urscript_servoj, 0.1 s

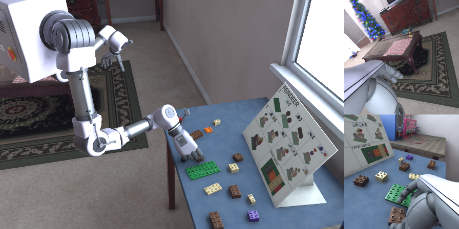R joints -14 11 94 -33 -77 134, 355 -464 772, 45 -15 -88, -41 -91 -6, 24, tips 15 19 124, 23 74 126, 5 44 74, -11 40 66, -27 38 59. L joints 18 -1 96 140 104 -98, 520 273 865, 13 1 -99, 4 -100 0, 96, tips 15 12 123, 26 -105 124, 5 -106 125, -16 -106 122, -40 -102 103. Torso joints 493. Base. Camera -391 -1037 1664, 58 56 -59, 68 -73 -2
servoj([-0.2360, 0.1876, 1.6438, -0.5704, -1.3439, 2.3427]) # right
rq_move(190) # right
set_thumb([0.015, 0.019, 0.124]) # right
set_index([0.023, 0.074, 0.126]) # right
set_middle([0.005, 0.044, 0.074]) # right
set_ring([-0.011, 0.040, 0.066]) # right
set_little([-0.027, 0.038, 0.059]) # right
servoj([0.3112, -0.0208, 1.6683, 2.4453, 1.8187, -1.7142]) # left
rq_move(0) # left
set_thumb([0.015, 0.012, 0.123]) # left
set_index([0.026, -0.105, 0.124]) # left
set_middle([0.005, -0.106, 0.125]) # left
set_ring([-0.016, -0.106, 0.122]) # left
set_little([-0.040, -0.102, 0.103]) # left
set_torso([0.493])
set_base([0.000, 0.000, 0.0000])

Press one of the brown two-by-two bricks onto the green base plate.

servoj([-0.2314, 0.1830, 1.6087, -0.5785, -1.3171, 2.3598]) # right
set_thumb([0.015, 0.020, 0.124]) # right
set_index([0.023, 0.073, 0.126]) # right
set_ring([-0.012, 0.040, 0.066]) # right
set_little([-0.027, 0.038, 0.060]) # right
set_base([0.000, 0.000, -0.0002])
